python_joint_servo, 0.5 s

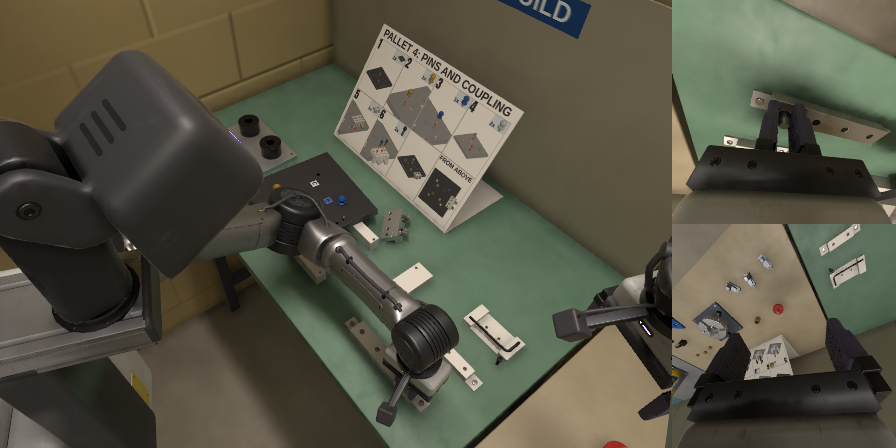R joints 107 12 -93 62 -75 99 -129, 624 -55 345, 0 0 -100, 0 100 0, 94. L joints 56 29 -71 105 62 -98 101, 468 94 29, 0 0 -100, -51 86 0, 16. Torso joints 374. Base. Camera 258 -191 847, 17 62 -77, 96 -27 0
right.servo_j([1.872, 0.213, -1.619, 1.081, -1.317, 1.723, -2.260])
right.gripper.move(0.094)
left.servo_j([0.980, 0.500, -1.244, 1.841, 1.076, -1.719, 1.755])
left.gripper.move(0.016)
torso.move(0.374)
base.move(0.000, 0.000, 0.000)

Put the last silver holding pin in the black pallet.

right.servo_j([1.873, 0.212, -1.618, 1.078, -1.316, 1.724, -2.261])
left.servo_j([1.048, 0.515, -1.225, 1.886, 1.154, -1.770, 1.887])
left.gripper.move(0.000)
torso.move(0.373)
